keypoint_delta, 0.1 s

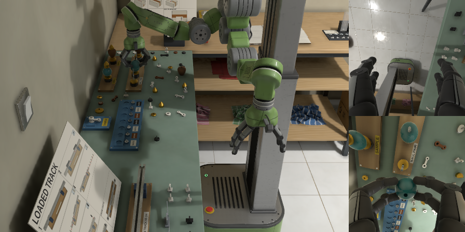R -182 889 1746, 1 100 0, 97 -1 23, 27, tips 18 -23 129, 18 20 130, -18 20 130, -18 -23 131. L 252 807 1037, 0 100 0, -100 0 -7, 126, tips 18 74 147, 18 -74 147, -18 -74 147, -18 74 147. Base. Camera 1016, 0 56 83, 100 1 0

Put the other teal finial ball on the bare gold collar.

R488493509513499504484499498t500501500i500496498m500496498r500508497 L500500500500500500500500500 B500500500
